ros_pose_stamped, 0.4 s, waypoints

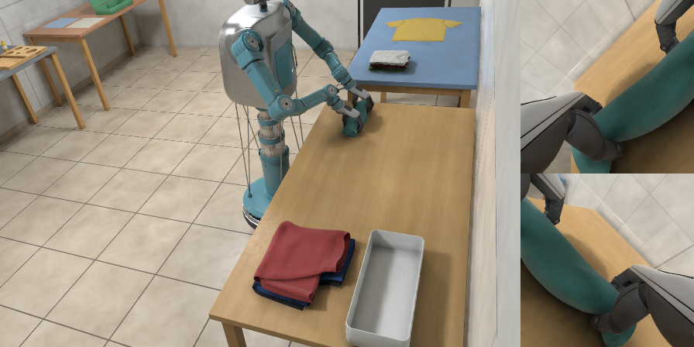R 470 -80 817, 4 0 -100, 100 1 4, 32, tips 15 21 125, 21 66 126, 4 70 126. L 475 105 816, 5 0 -100, -100 0 -5, 35, tips 16 -19 125, 21 -67 125, 4 -70 125. Base. Camera 933 -1927 1971, -39 71 -58, 91 39 -13
right_pose: {position: {x: 0.4702, y: -0.0798, z: 0.8171}, orientation: {x: 0.704, y: 0.710, z: 0.013, w: 0.014}}
right_gripper: {position: 0.0324}
right_thumb: {thumb_x: 0.0155, thumb_y: 0.0206, thumb_z: 0.1249}
right_index: {index_x: 0.0211, index_y: 0.0659, index_z: 0.1261}
right_middle: {middle_x: 0.0041, middle_y: 0.0700, middle_z: 0.1257}
left_pose: {position: {x: 0.4751, y: 0.1052, z: 0.8163}, orientation: {x: -0.708, y: 0.706, z: -0.018, w: 0.015}}
left_gripper: {position: 0.0347}
left_thumb: {thumb_x: 0.0156, thumb_y: -0.0190, thumb_z: 0.1248}
left_index: {index_x: 0.0209, index_y: -0.0668, index_z: 0.1254}
left_middle: {middle_x: 0.0039, middle_y: -0.0705, middle_z: 0.1248}
base: {forward: 0.0000, left: 0.0000, turn_left: 0.000}

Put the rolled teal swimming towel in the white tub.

right_pose: {position: {x: 0.4768, y: -0.0807, z: 0.8152}, orientation: {x: 0.703, y: 0.710, z: 0.019, w: 0.018}}
right_gripper: {position: 0.0122}
right_thumb: {thumb_x: 0.0156, thumb_y: 0.0220, thumb_z: 0.1239}
right_index: {index_x: 0.0212, index_y: 0.0573, index_z: 0.1253}
right_middle: {middle_x: 0.0041, middle_y: 0.0608, middle_z: 0.1248}
left_pose: {position: {x: 0.4816, y: 0.1061, z: 0.8146}, orientation: {x: -0.708, y: 0.706, z: -0.021, w: 0.021}}
left_gripper: {position: 0.0122}
left_thumb: {thumb_x: 0.0154, thumb_y: -0.0280, thumb_z: 0.1250}
left_index: {index_x: 0.0209, index_y: -0.0587, index_z: 0.1256}
left_middle: {middle_x: 0.0039, middle_y: -0.0630, middle_z: 0.1255}
base: {forward: 0.0001, left: -0.0001, turn_left: 0.000}
